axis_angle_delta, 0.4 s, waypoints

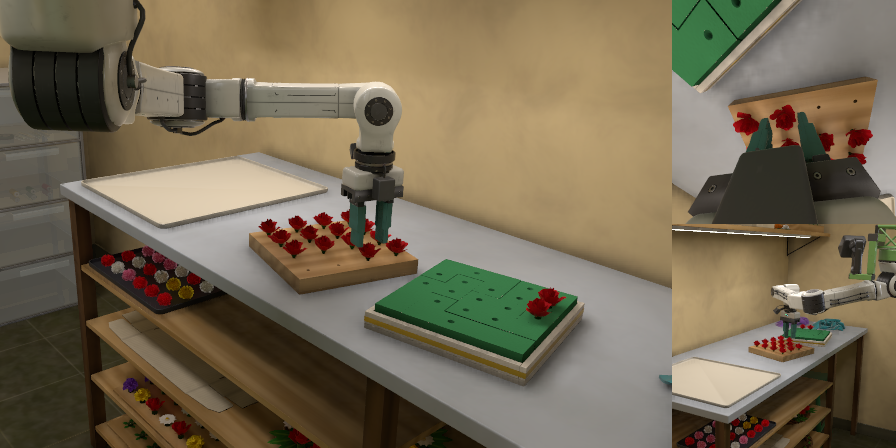R 826 -2 73, 0 0 -100, -96 27 0, 38. Base. Camera 9 -755 484, 66 67 -33, 73 -69 4

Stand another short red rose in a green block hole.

position: 0.1 0.0 -2.0; gripper: 3.5
base: 0.0 0.0 0.0
